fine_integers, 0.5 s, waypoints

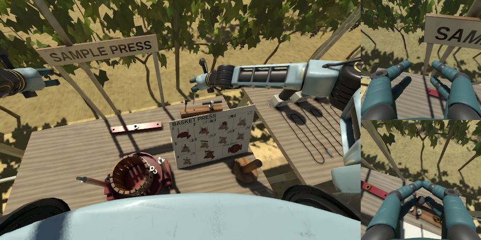R 623 -100 300, 63 34 -70, 48 -88 1, 0, tips 19 -4 131, 19 9 131, -19 15 131, -19 -15 131. L 521 471 433, 72 26 -64, 35 -94 0, 40, tips 19 28 131, 19 -28 131, -19 -28 131, -19 28 131. Base. Camera 122 -2 781, 52 -3 -86, -5 -100 0
62260,-10024,30015,-26525,-6874,-11104,0,1857,-381,13078,1857,928,13053,-1857,1513,13097,-1857,-1505,13099,52091,47127,43293,-26774,-4788,-12506,3992,1852,2833,13109,1857,-2779,13102,-1857,-2771,13121,-1857,2766,13102,0,0,0

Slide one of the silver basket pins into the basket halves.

52004,-2193,43855,-24424,-10481,-10215,0,1857,-119,12964,1857,523,12873,-1857,1067,12967,-1857,-1060,12970,52067,47133,43310,-26764,-4783,-12503,3988,1851,2833,13106,1857,-2785,13097,-1857,-2764,13114,-1857,2758,13094,-1,1,1
